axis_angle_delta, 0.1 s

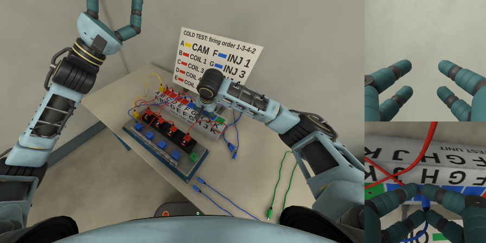R 523 -124 968, 34 -11 -93, 52 85 9, 1, tips 19 -14 127, 19 3 124, -19 7 126, -19 -7 126. L 506 104 1362, 44 -67 60, 16 -60 -78, 30, tips 19 23 131, 19 -24 131, -19 -24 131, -19 23 131. Base. Head -2 52. Camera 129 -2 1400, 61 -2 -79, -4 -100 0

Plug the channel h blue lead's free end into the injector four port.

right position: -2.2 0.2 3.1; rotation: 0.09 -1.00 0.00 7.5; gripper: 3.0; thumb: 0.0 -0.8 0.4; index: 0.0 2.0 0.7; middle: 0.0 1.6 0.6; ring: 0.0 -1.6 0.6
left position: 0.0 0.0 0.0; rotation: 0.93 -0.18 0.32 0.1; gripper: 3.1; thumb: 0.0 0.1 0.0; index: 0.0 0.0 0.0; middle: 0.0 0.0 0.0; ring: 0.0 0.0 0.0
base: 0.0 0.0 0.0
head: 0.1 0.0
